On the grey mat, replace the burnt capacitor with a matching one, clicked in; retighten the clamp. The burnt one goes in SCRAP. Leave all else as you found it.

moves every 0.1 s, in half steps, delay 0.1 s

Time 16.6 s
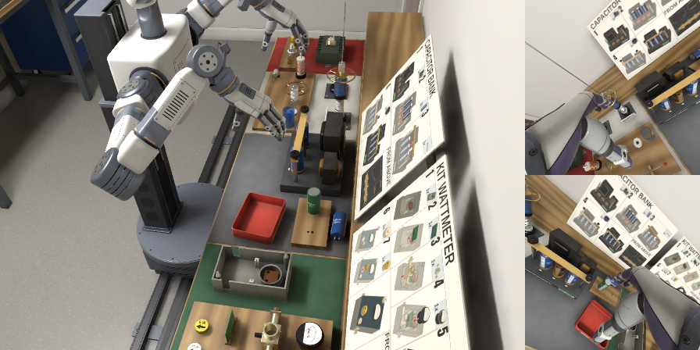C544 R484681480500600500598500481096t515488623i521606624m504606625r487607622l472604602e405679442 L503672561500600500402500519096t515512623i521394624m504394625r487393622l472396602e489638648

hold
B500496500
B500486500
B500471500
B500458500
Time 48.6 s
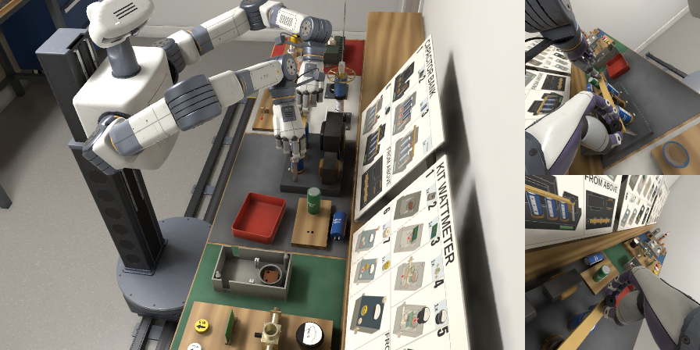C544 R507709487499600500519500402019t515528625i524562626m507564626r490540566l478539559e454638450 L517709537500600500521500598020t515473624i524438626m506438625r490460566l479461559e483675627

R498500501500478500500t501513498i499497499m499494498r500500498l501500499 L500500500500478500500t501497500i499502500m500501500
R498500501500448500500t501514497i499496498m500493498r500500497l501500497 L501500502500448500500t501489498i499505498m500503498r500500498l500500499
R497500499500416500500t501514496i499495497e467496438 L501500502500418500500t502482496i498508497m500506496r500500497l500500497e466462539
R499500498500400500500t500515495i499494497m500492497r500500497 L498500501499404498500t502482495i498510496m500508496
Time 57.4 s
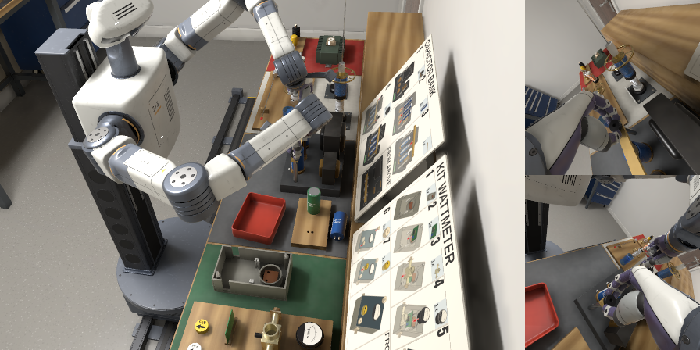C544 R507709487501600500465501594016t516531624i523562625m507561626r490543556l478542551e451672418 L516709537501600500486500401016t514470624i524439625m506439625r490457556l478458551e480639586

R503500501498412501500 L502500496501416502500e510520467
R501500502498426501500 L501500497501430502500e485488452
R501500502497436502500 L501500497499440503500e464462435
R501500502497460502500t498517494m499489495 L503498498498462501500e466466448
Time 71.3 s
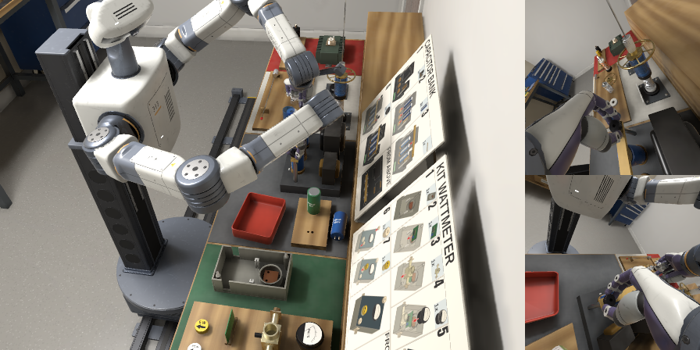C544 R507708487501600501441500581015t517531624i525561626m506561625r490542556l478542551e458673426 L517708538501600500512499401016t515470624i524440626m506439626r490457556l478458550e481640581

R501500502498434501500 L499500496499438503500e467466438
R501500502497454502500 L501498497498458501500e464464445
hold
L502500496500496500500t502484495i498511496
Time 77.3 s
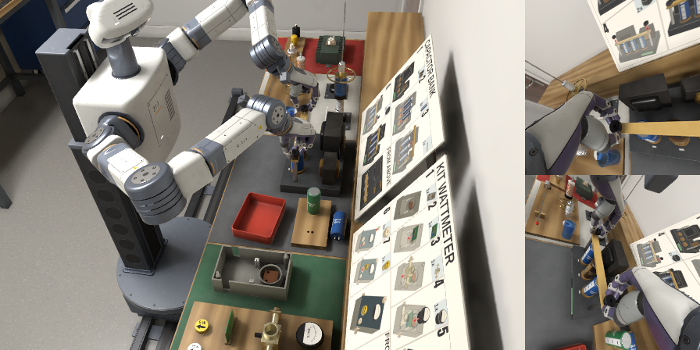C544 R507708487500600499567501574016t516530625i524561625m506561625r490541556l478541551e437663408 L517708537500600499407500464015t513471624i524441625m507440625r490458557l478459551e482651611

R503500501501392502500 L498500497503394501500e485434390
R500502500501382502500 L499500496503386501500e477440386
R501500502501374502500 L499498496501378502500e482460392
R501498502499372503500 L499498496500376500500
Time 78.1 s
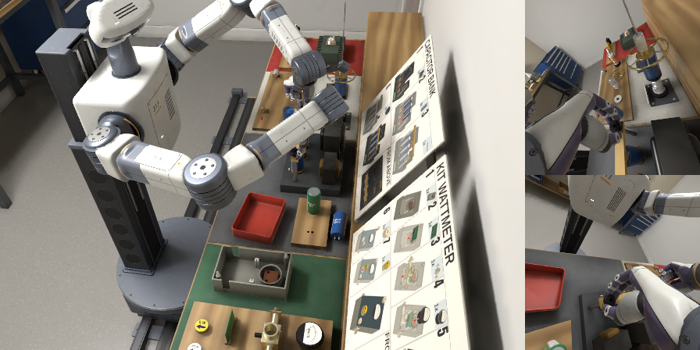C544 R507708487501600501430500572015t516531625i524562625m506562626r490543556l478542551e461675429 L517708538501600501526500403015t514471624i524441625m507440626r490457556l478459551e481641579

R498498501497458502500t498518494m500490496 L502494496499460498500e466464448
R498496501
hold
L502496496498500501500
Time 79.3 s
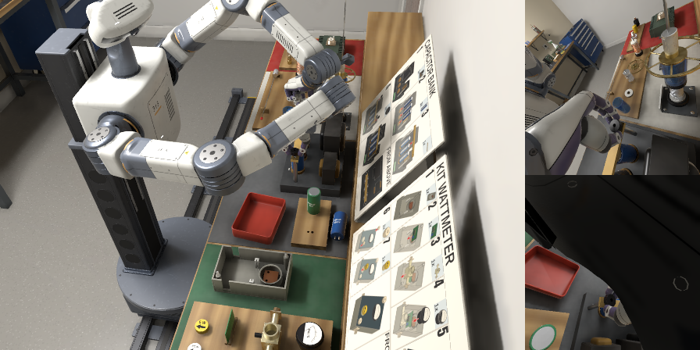C544 R507707488500600500413500550016t514531624i524562625m506562626r490543556l478542551e464673437 L517708537500600501550500414019t515472624i525437626m506438626r490457556l478459551e476636571

R502500499499586498500e455496429 L500502500500586500500t500502500m500492499r500502506l500502505
R499498498502606499500 L499500498500602500500i500497500m500496500r500502504l500501504e491482544
R497498499502610499500 L496498498500604500500m500501500r500502505l500500502e499490563
R501500502502610499500 L500500500500606500500i500502500m500502500r500501505l500500502e508504581
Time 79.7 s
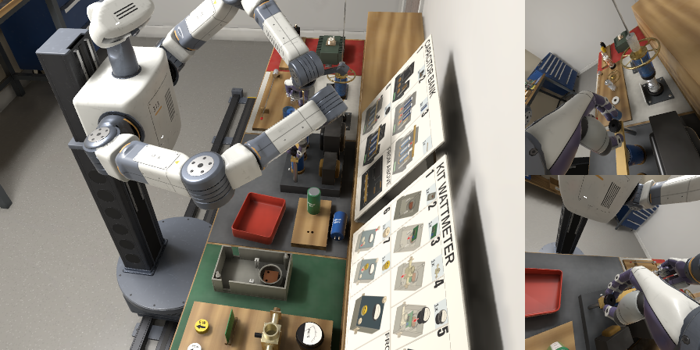C544 R507708487500600499449501586015t514531624i524562625m506562626r490543556l478542551e457673425 L517708537500600500503500400032t515476624i524429625m507429625r490458561l478461555e475633576

R501500502502610499500 L501500502500606500500
R500500500502610499500 L501500502499606498500
R498498501502606499500e439458461 L500498500499602498500l501500502
R501498502502600499500e446436480 L500498500500596500500
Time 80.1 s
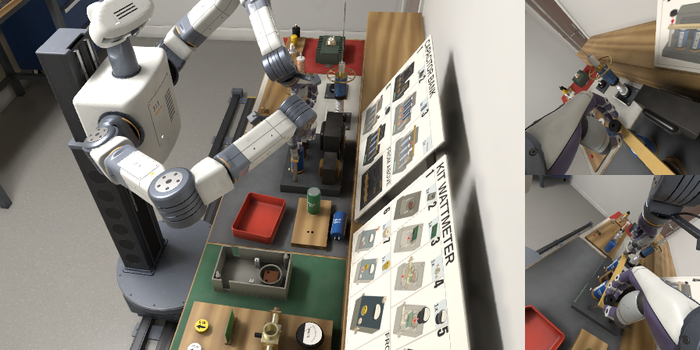C544 R507708487500600499523501597015t514531624i524562625m506562626r490543556l478542551e443669411 L517708537500600500435500424030t515476624i524431625m507431625r490459566l478461557e475634593

R501498502502596499500 L501500502500590500500
R500500500500592500500t502518494i498491497 L499500503500588500500l500500501
R501500502500592500500e483428525 L501502502500588500500e488532591
R501500502500578500500 L501502502500574500500
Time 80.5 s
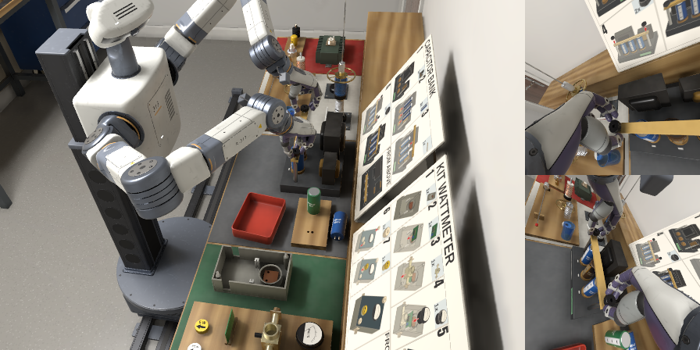C544 R507708487500600499579501562015t514531624i524561625m506562626r490543556l478542551e435656409 L517708537500600500402500480030t515476624i524431625m507431625r490459566l479461559e473637610

R501498502501546497500 L501500502499542498500l500500501
hold
L501500497498502501500
hold
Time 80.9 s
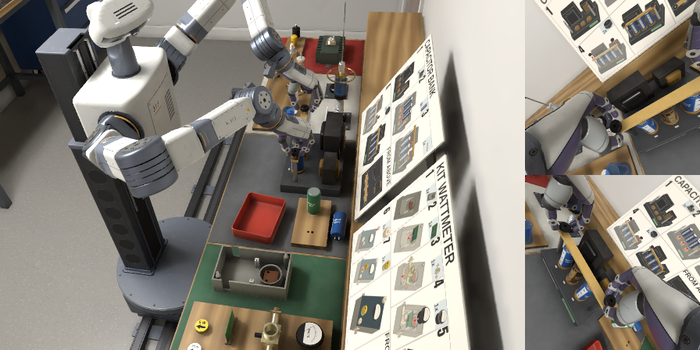C544 R507707488501600500595499530016t514531624i524561625m506562626r490543556l478542551e434648413 L517708537501600500401501514030t515476624i524431625m507431625r490459566l478461560e472641620

hold
hold
hold
Lt500496500i500504500m500505500
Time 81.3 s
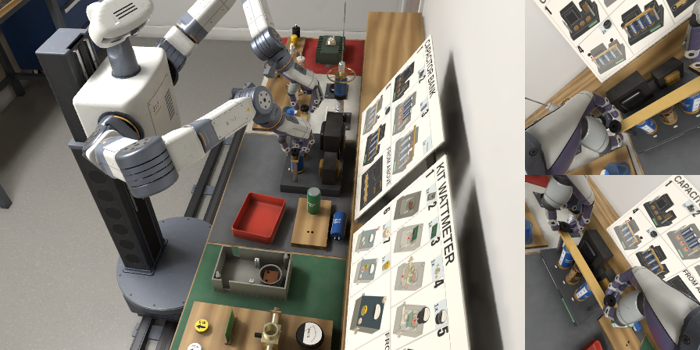C544 R507707488501600500595500531016t515531624i524561625m506561626r490543556l478542551e434648414 L517708537500600499401500514030t515476624i524431625m507431625r490459566l478461560e472642620

R500500500499498503500 L501502502500498500500
R500500500498496501500 L501500502500496500500i500504500m500505500
R500500500500496500500 L500500500500494500500t500497500i500504500m500505500
R500500500500494500500 L500500500500494500500t500501500i500504500m500505500
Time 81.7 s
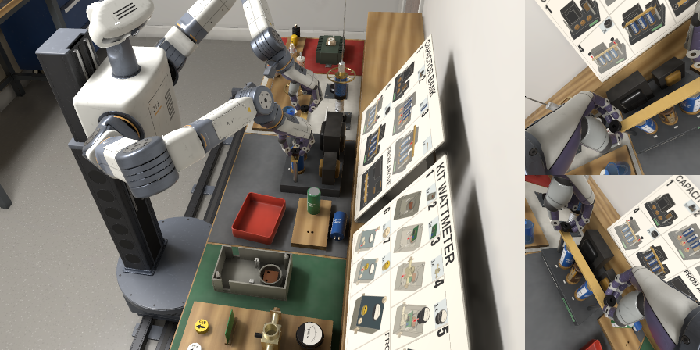C544 R507707487500600499595501532016t515531624i524561625m506561626r490543556l478542551e434648414 L517708537500600499401500513022t515472624i524435625m507435625r490459566l478461560e472641620

R500500500500492500500 L500500500500492500500i500504500m500501500
R500500500500486500500 L500500500500488500500t500502500i500504500
R500500500500478500500 L500500500500478500500i500505500
R500500500500454500500 L499500498500454500500t501494499i499502499m499505498l500500499e504476452
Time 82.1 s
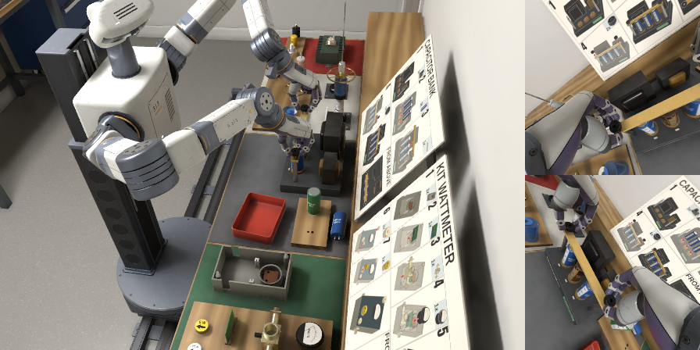C544 R507707488500600499593500537016t515531624i524561625m506561626r490543556l478542551e434650413 L517708537500600499400500507021t515473624i524439625m507437626r490459566l478461560e472641619

R500500500500428500500 L500502500501430502500t501486497i499505498m499508497r500500497l501500497
R502502499501412502500 L499500498501416502500t502482495i498507497m499510496
R502502499501404502500 L500500500500408500500t501485496r500500497e511476407
R503502501500402500500 L500500500502406499500t501485495i498508497r500500497l501500498
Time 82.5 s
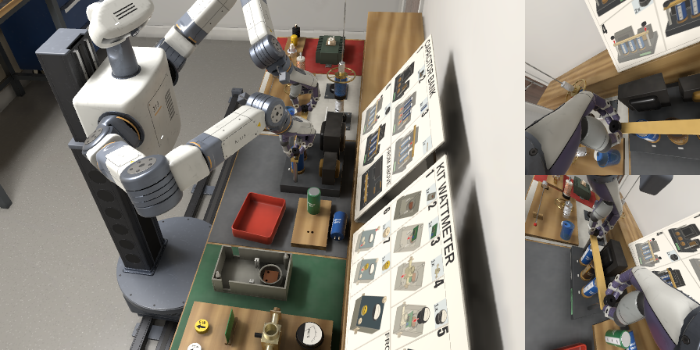C544 R507707487500600499569501573016t515531624i524561625m506561626r490543556l478542551e436659409 L517708537500600499406499465016t515470624i524440625m506439625r490459564l479461557e474636607

R500500500502394499500 L500500500503398501500l500500498
R500500500500384500500 L500502500501388502500r500500497l500500498e516506408
R501502502500374500500 L500500500500380500500r500500497l500500498
R501500502500372500500e580520586 L500498500500378500500
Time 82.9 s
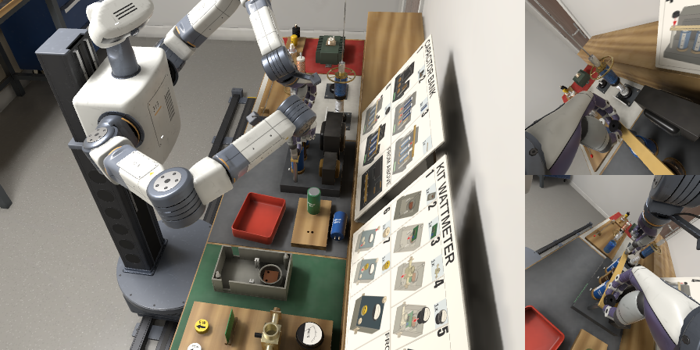C544 R507708487500600499503501600016t515531624i524561625m506561626r490543556l478542551e447670414 L517708537500600500452500412016t515470623i523440625m505439625r490460561l479461555e477635589

R500500500500384500500 L499496498500390500500r500499497l500499498
R500500500498404501500e554498579 L499498498498408501500
R500500500497420499500 L499498498500424500500e497502463
R500500500497432499500 L499498498501436502500t500486496m500509496r499499499l500499499e473474444
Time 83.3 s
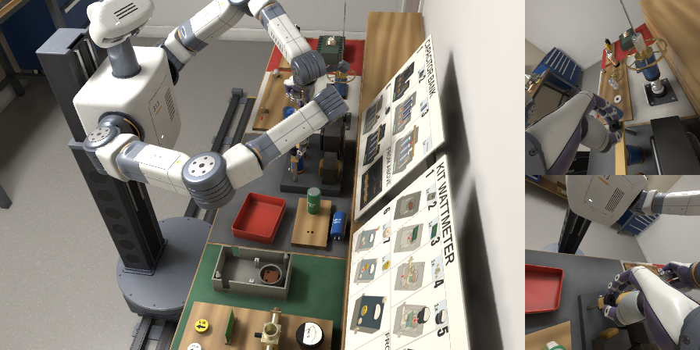C544 R507708488501600502431499573016t515531624i524561625m506561626r490543556l478542551e460673429 L517708537501600500525500403016t515470623i523439625m505439625r490459558l479460553e480639578

R500500500497458499500 L501498497500460500500e471472452
hold
Lt499486496r500499499l500499499
hold
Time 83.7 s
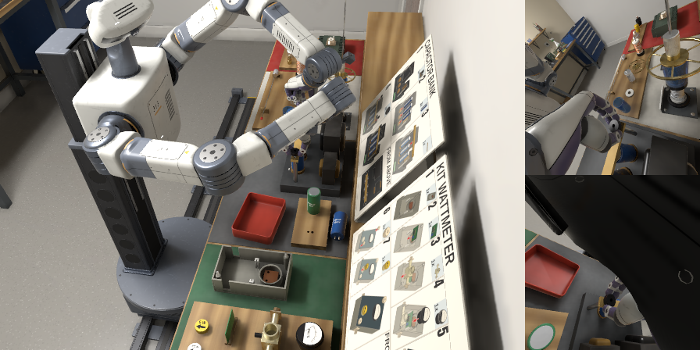C544 R507708488500600501412500547016t515531624i524561625m506561626r490543556l478542551e464673437 L517707537501600501554500416016t515470624i523439625m506439625r490458557l478459552e476636570

hold
R500498500 L499498498
R500494500 L499494498
R502488499500502500500 L501488497498504501500
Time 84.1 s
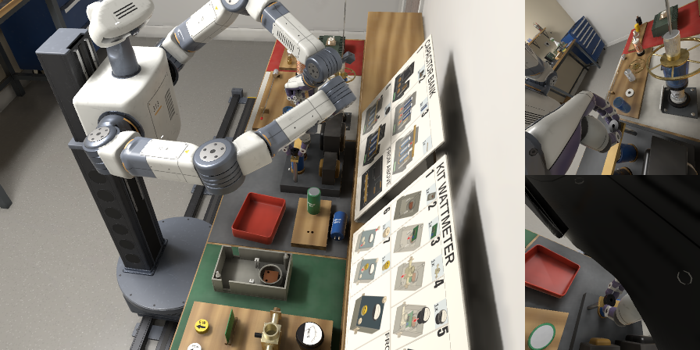C544 R507708488500600501412500547016t515531624i524561625m506561626r490543556l478542551e464672437 L517707537501600500554500416016t515470624i523439625m506439625r490458556l478458551e476636570

R503484498500506500500 L503482498498508501500
R511486498500522500500 L509486499500522500500t500491498i500504499m500507498e505504511
R520492501500542500500 L518494495500540500500e507508510
R531498499500564500500 L527500490500562500500r500499500
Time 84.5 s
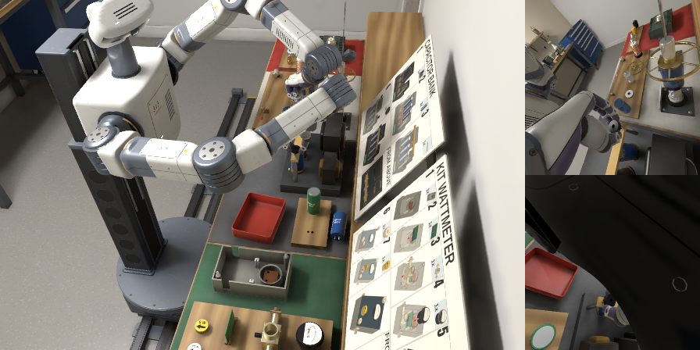C544 R508705488501600500415500553016t515531624i524561625m506561626r490543556l478542551e464671437 L517705537500600500548500412016t514470624i523440625m506439625r490457556l478458551e476635571

R539502498500582500500e477496462 L533502485500580500500t500489497
R544502497500594500500e472494454 L538502485500594500500t501488497m500507497e503498522
R545502499500600500500e468492452 L541502485500600500500t501486496i499505498m500508496e509504539
R547502502499602498500e465490451 L543502486499600498500t501485495i499506498m500509496e516512557
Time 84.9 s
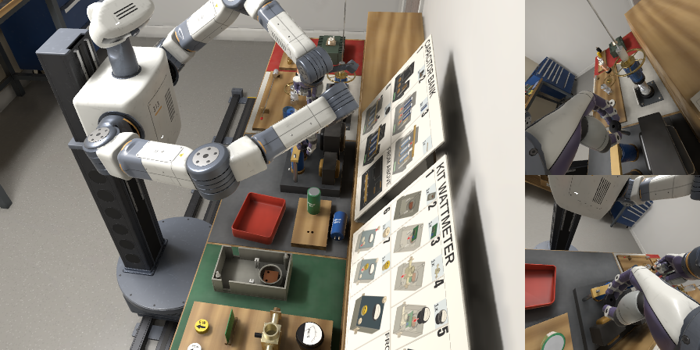C544 R515705487500600500453500588016t515531624i524561625m506561626r490543556l478542551e461671431 L524705534500600500499500400016t514471624i524440625m506439626r490457556l478458551e476636573

R549502501501602497500e463484455 L542502484499600498500t501484495e521520568
R545502499501598497500e466476463 L542502484499600498500m500509496e521524575
R542502499502592499500e468470473 L542502484499598498500
R534508501501574497500 L539500486499590498500
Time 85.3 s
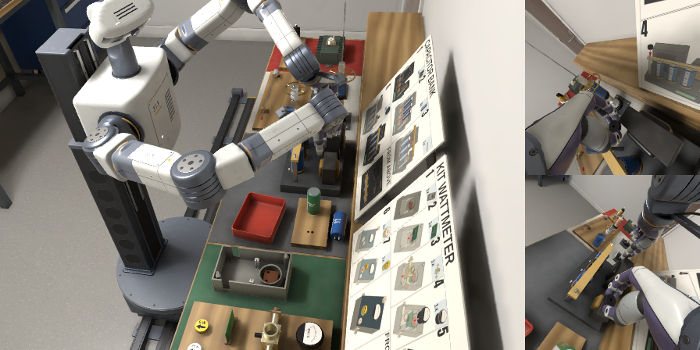C544 R525705488499600499520501598016t515531624i524561625m506561626r490543556l478542551e454668423 L532705531499600500435499424016t514470624i524440625m506439625r490457556l478458551e480639585

R526518500501556497500 L533502488499580498500
R514526500501532497500 L523510492499558498500
R506530498502514499500 L514522496499536498500
R502532499500504500500 L505522497
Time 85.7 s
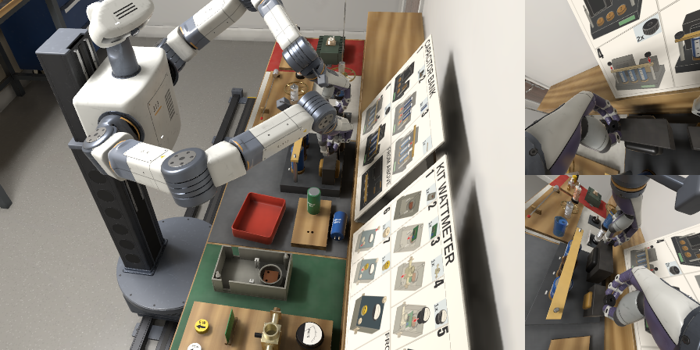C544 R530708488500600499558500582016t515531624i524561625m506561626r490543556l478542551e451664421 L539706529500600500405500469016t514470624i524440625m506439625r490457556l478458551e482643596

R502534499 L502512499498506501500t501490497i499503499m500507497
R500532500
R498528501e502506499 Lt502490497
R500518500
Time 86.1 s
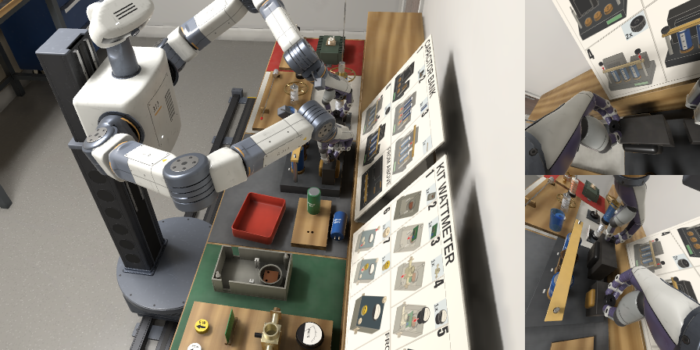C544 R530715488500600499559501581016t515531624i524561625m506561626r490543556l478542551e451667420 L540709529500600500403499476016t514471624i524440625m506439625r490457556l478458551e482645598

R500508500
hold
hold
hold
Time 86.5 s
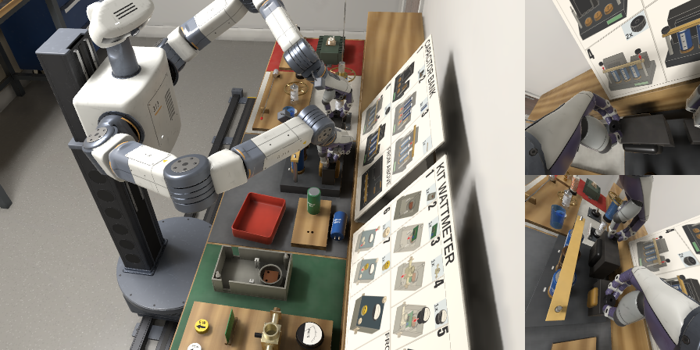C544 R530717488500600500559500581016t515531624i524561625m506561626r490543556l478542551e451667420 L540709529500600499403499476016t515471624i524440625m506439625r490457556l478458551e482645598

hold
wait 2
Rt500513496i498493498m500493497 Lt500492498i499503499m500505498
Rt500504499i499498499m500498499 Lt500498500i500501500m500501500
R500498500t500499500i500501500m500501500 L500498500t500501500i500499500m500499500
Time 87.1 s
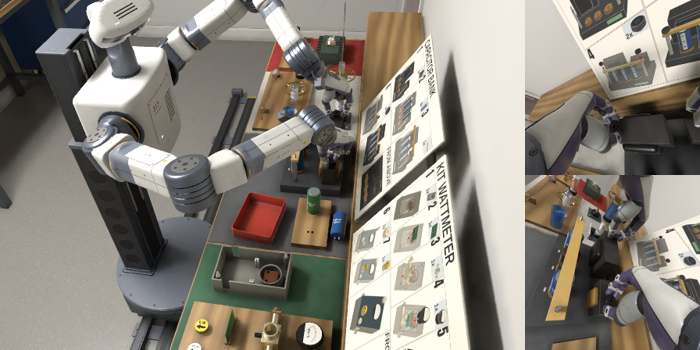C544 R530717488500600499559500581016t515531624i523562625m506561626r490543556l478542551e451667420 L540709529500600499403499476017t515471624i524440625m506439625r490457556l478458551e482645598

Rt500497500i501503500m500504500 Lt500503500i500496500m500497500
Rt500495500i500505500m500507500 Lt500505500i500493500m500493500
Rt500491500i500510500m500511499r500499502l500499501 Lt500508500i500490500m500489499r500500503l500500503
Rt500494500i500507501m500507500r500498506l501498505 Lt500504500m500492499r500502506l501502505
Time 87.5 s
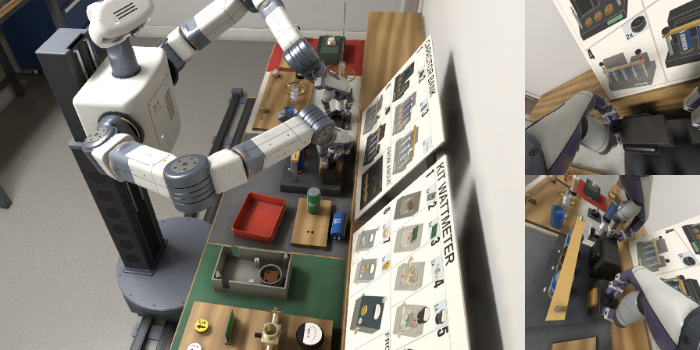C544 R530717488500600500559500581025t515526624i524566625m506567626r490543556l478542551e451667420 L540708529500600499403499476026t515475624i524435625m506434625r490457556l478458551e482645598

Ri500504500r500498505l500498504 Lm500496500r500502504l501503506
Rr500497505l501499506 Lr500502505l500501503
Rr500498503l500499504 Lr500501504l500500502
Rr500499503l501499504 Lr500501504l500500502
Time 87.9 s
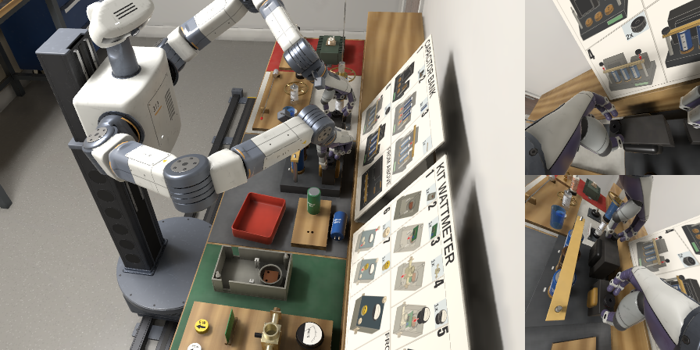C544 R530717488500600499559500581035t515521624i524571625m506573626r490540562l478540557e451667420 L540708529500600499403499476035t515478624i524428625m506428625r490459562l478460557e482645598

Rl500500502 Lr500500502
R500494500r500500502 L500494500r500500502
R500478500r500501501 L496480501r500500501l501500501
R498458501500502500500r500501501 L485468503499506498500
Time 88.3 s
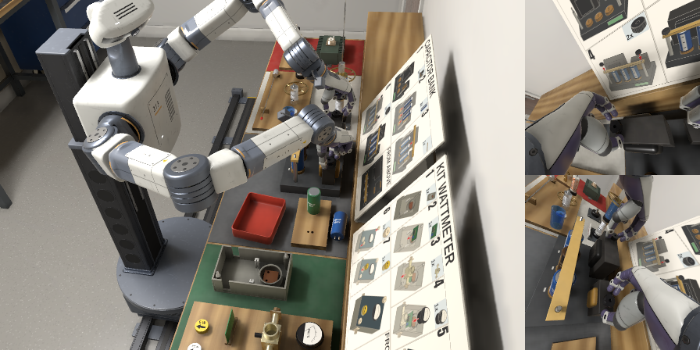C544 R530716488500600499559500581036t515521624i524571625m506572626r490539565l478539559e451667420 L540708529500600499403499476035t515478624i524428625m506428625r490460566l478460559e482645599

R491440501503510501500r500501501 L454472511497524499500e476482547
R482436502506524501500 L425484521496540501500e469488580
R464456504511548505500 L405494527493550500500e466500597
R450482504516570506500e443438475 L407500526493550500500e467510596
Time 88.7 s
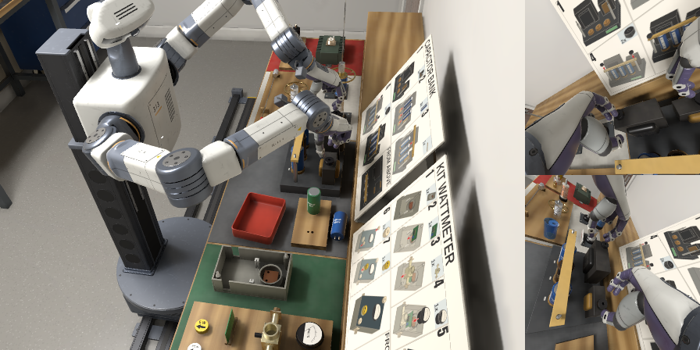C544 R528705488499600502568499574036t515521624i524571625m506572626r490540566l478539560e449662419 L529703531500600498400500495035t515478624i524428625m506428625r490460566l479460559e478642607

R445500503519580507500e436432480 L430514517496538501500
R445500503519580507500 L456524510498524501500
R445502503520580508500 L479534504
R446502505520580508500 L494534502
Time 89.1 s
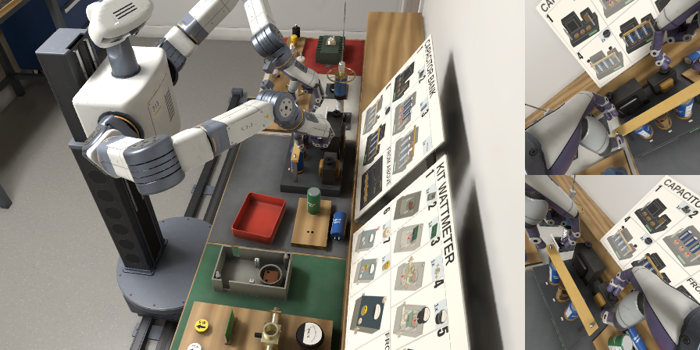C544 R517704489499599515596496528036t515521624i524571625m506572626r490540566l478539560e437649416 L516706534499600495402500518035t515478624i524428625m506428625r490460566l479460559e473644621

R451508506516570506500 L500534500
R462514504512556504500e486464519 L500528500
R478526503508534504500e498482516 L500520500
R491532501
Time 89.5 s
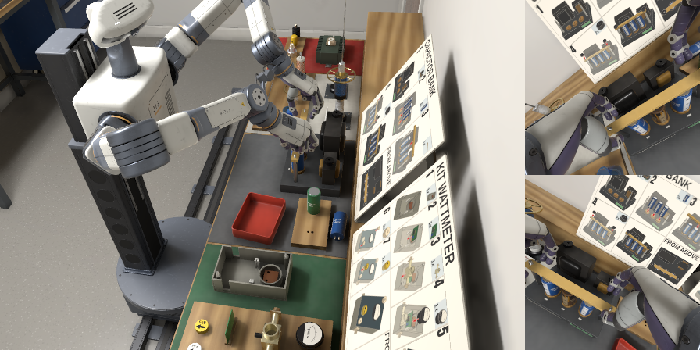C544 R508706490505597525599499484036t515521624i524571625m506572626r490540566l478539560e432640418 L516712534499600495402500519035t515478624i524428625m506428625r490460566l479460559e475647622

R498534501
R500530500
R500518500
hold
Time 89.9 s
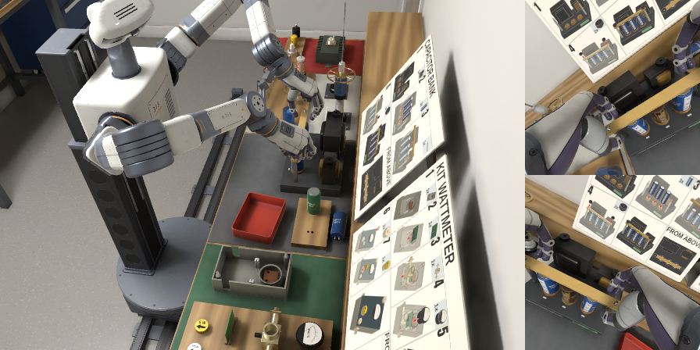C544 R507712490504597525598500481036t515521624i524571625m506572626r490540566l478539560e433641419 L516713534499600495402500519035t515478624i524428625m506428625r490460566l479460559e475648622

hold
Rt500505500i500496501m500495500 Lt500496500i500503500m500505500
Rm500494500 Li500504500
Rt500505500i500495500m500494500 Lm500505500
Rt500504500i500493500m500494500 Lt500497501i500504501m500505500
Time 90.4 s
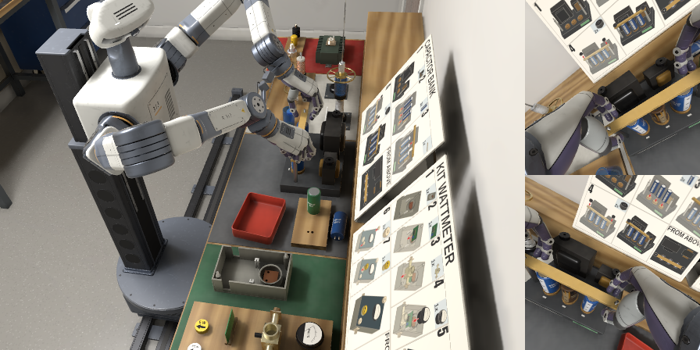C544 R508713490504597525598501481029t515525624i524569626m506569626r490540566l478539560e433641419 L516713534499600495402500519030t515476624i524431625m506431625r490460566l479460559e475648622

Rt500504500i500493500m500494500 Lt500497501i500504501m500505500
Rt500504500i500494500m500494500 Lt500497500i500504500m500505500
Rt500504500i500493499m500494499 Lt500495500i500507500m500505500
Rt500501500i500497499m500498499 Lt500495500i500507500m500505500
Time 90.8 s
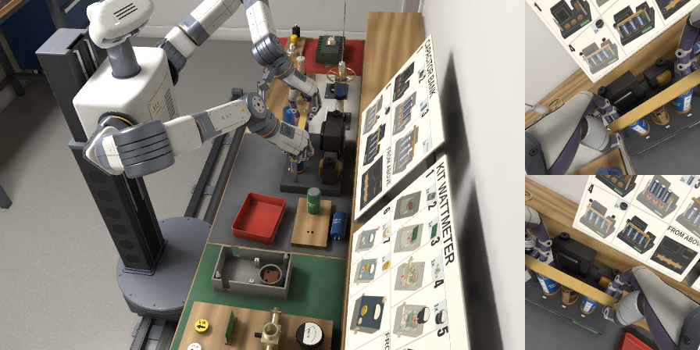C544 R508713490504597525598500481018t515529624i524562626m506562626r490540566l478539560e433641418 L516713534499600495402500519021t515472625i524435626m506437625r490460566l479460559e475648622

Rt500505498i499496498m500497498r500500499 Lt499500500m500501500
Rt501511497i499494498m500495498r500500497l501500497 Lt500497499i499502499m500502499
Rt501513496i499493498m500493497 Lt501491497i499504498m500504498r500500498l500500499
Rr500500497 L498500501500502500500t501486496i499506497m499507497r500500497l500500497
